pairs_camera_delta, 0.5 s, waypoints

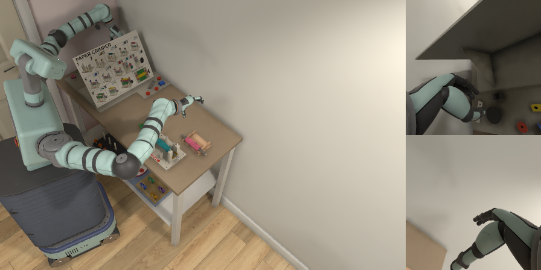R -46 -118 1437, 30 34 89, 73 -68 2, 81, tips 13 -10 103, 18 89 104, 3 90 105. L -509 -538 1916, -32 53 78, -94 -30 -18, 27, tips 12 -20 104, 20 -59 106, 5 -59 105. Base. Camera 1363, 9 -62 -78

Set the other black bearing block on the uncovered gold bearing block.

R: position x=+0 y=+0 z=+0 rotation rx=-0.1 ry=+0.0 rz=+0.0 index index_x=+0 index_y=+0 index_z=+0 | L: position x=+1 y=+63 z=+56 rotation rx=-0.4 ry=+28.7 rz=+15.1 grip=+1 thumb thumb_x=+0 thumb_y=+0 thumb_z=+0 index index_x=+0 index_y=+0 index_z=+0 middle middle_x=+0 middle_y=+1 middle_z=+0 | base forward=+0 left=+0 turn_left=+0.0
